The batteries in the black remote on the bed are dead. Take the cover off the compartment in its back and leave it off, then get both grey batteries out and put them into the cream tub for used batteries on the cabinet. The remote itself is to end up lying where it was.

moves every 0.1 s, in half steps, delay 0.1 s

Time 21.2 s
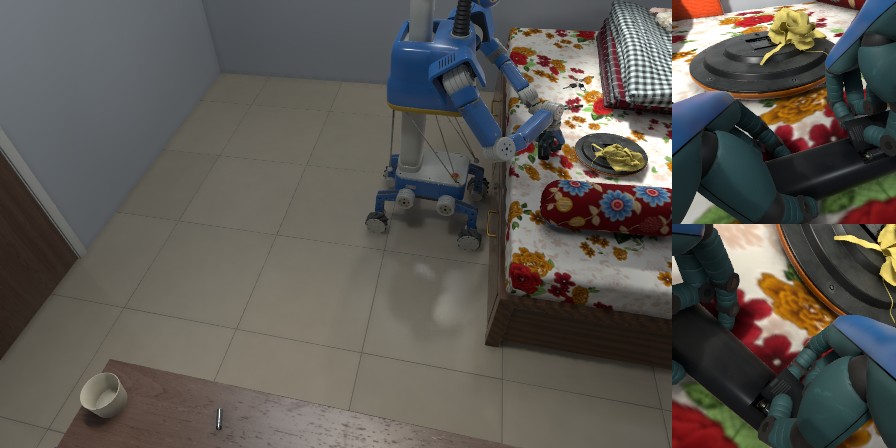C547 R713853681464593509590537476011t517529605i518566608m506543570e642809632 L718853701484580442404500526026t515483624i516427625m506455563e676800813

Rt500496502i500503500m500500505
Rt500501500i500498499m500500502 L498498499500500500500
Rt500502500
L500498500
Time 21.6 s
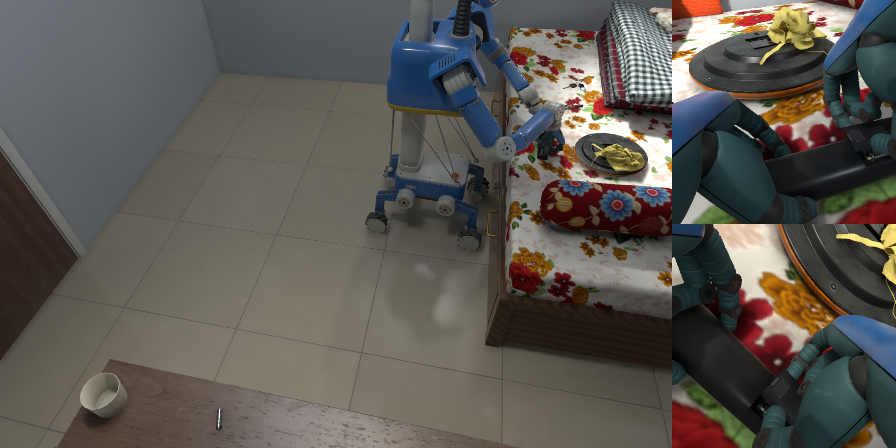C547 R713853681464593509590537476016t517525606i517569608m506544574e642809632 L717853701483580442404499526026t513482624i517427626m506455563e676800813

Ri500499500
Lt502473493
Rt500501500i500497500
Rt501504500i501495500
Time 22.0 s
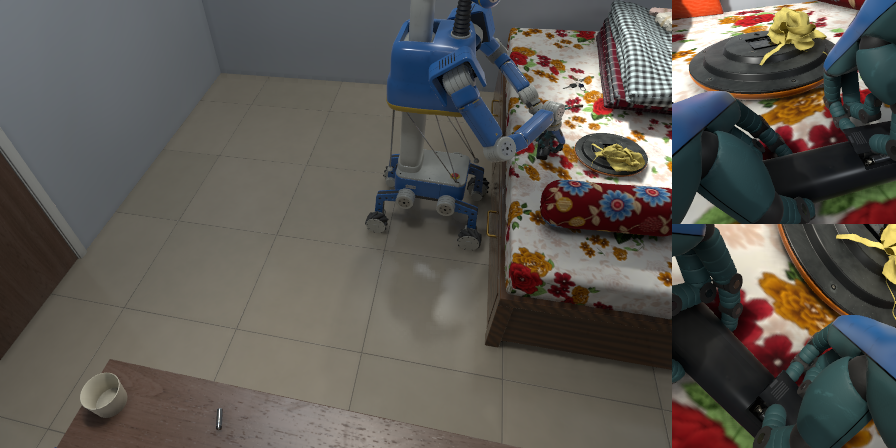C547 R713853681464593509590537476015t517526607i517568608m506544574e642809632 L718853701484580442404499526026t513482624i517427626m506455563e676800813

Ri501495500
Rt500504500i500495500
Ri501495500
Rt500502500i501495500 Lt503473493
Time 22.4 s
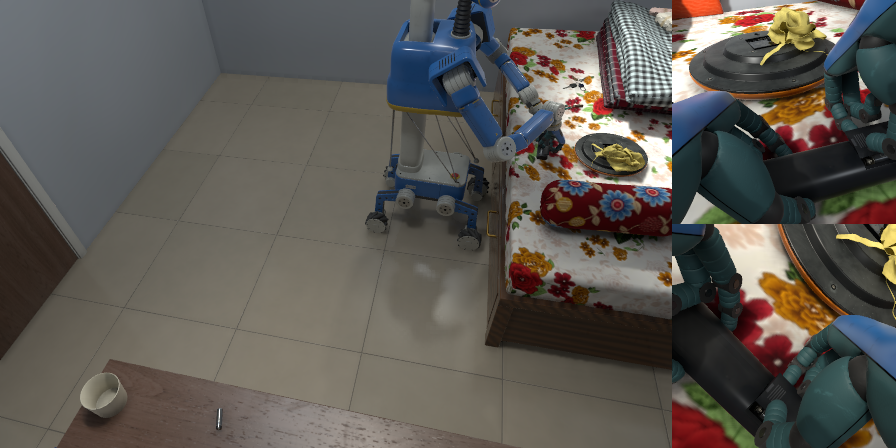C547 R713853681464593509590537476008t518530607i518562608m506544574e642809632 L718853701484580442404499526026t513482624i517427626m506455563e676799813

Rt500497500i501497500
Rt500500499i500499499m500500499
Rt500502498i500498498m500500497
Rt500505498i500496498 Lt504473493
